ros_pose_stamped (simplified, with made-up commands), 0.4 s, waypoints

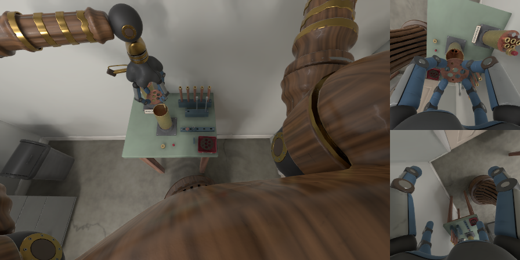R 108 -751 427, 0 0 -100, 0 100 0, 195, tips 0 -110 179, 109 0 179, 0 109 179, -109 0 179. L 543 -14 319, 0 0 -100, 81 59 0, 57, tips 0 36 179, 40 1 179, 0 -40 179, -40 1 179. Base. Camera 93 -26 829, 39 -16 -91, -37 -93 0
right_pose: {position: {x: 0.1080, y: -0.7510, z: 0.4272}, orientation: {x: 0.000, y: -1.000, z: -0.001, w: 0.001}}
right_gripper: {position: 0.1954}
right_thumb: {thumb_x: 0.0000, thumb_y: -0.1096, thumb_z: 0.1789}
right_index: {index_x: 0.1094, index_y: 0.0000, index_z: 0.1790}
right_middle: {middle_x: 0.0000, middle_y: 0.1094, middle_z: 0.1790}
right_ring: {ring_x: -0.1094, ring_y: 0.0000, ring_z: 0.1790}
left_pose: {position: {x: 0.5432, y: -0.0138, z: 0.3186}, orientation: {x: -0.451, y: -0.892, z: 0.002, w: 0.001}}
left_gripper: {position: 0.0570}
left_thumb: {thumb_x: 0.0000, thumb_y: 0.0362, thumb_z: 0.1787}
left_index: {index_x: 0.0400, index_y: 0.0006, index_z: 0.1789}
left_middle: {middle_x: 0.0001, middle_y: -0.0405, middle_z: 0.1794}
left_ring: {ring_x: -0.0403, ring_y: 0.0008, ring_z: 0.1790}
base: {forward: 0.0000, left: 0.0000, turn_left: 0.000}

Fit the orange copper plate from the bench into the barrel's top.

right_pose: {position: {x: 0.1080, y: -0.7511, z: 0.4272}, orientation: {x: 0.000, y: -1.000, z: -0.001, w: 0.000}}
left_pose: {position: {x: 0.5432, y: -0.0142, z: 0.2658}, orientation: {x: -0.451, y: -0.892, z: 0.002, w: 0.001}}
left_gripper: {position: 0.0422}
left_thumb: {thumb_x: 0.0000, thumb_y: 0.0262, thumb_z: 0.1747}
left_index: {index_x: 0.0240, index_y: 0.0003, index_z: 0.1729}
left_middle: {middle_x: 0.0001, middle_y: -0.0228, middle_z: 0.1724}
left_ring: {ring_x: -0.0244, ring_y: -0.0005, ring_z: 0.1729}
base: {forward: 0.0000, left: -0.0001, turn_left: 0.000}
